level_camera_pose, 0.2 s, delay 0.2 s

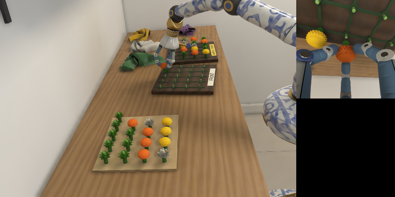R 15 575 1478, -31 95 2, -50 -14 -86, 31, tips 0 -23 146, 21 11 146, -20 12 146. Base. Camera 663, -5 45 89, 99 11 0
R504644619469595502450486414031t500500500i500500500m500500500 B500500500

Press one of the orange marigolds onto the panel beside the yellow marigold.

R504647619469595502450486414017t500508497i490495496m509495496
